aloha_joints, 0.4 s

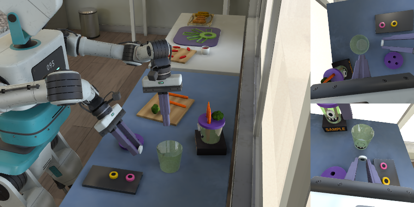R joints 108 6 -121 121 -125 80 -51, 449 -30 64, 65 -7 -75, -9 -100 2, 28. L joints 79 11 -58 76 70 -104 -28, 550 22 160, 13 -16 -98, -99 -10 -11, 0. Torso joints 312. Base. Camera 779 -937 841, -23 82 -52, 97 25 -3
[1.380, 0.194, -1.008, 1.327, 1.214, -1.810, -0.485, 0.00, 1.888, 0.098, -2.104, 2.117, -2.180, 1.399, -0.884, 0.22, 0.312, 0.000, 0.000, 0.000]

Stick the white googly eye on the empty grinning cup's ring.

[1.480, -0.034, -1.123, 1.035, 1.156, -1.813, -0.690, 0.00, 1.842, -0.022, -2.189, 2.058, -2.357, 1.508, -0.742, 0.17, 0.312, 0.000, 0.000, 0.000]
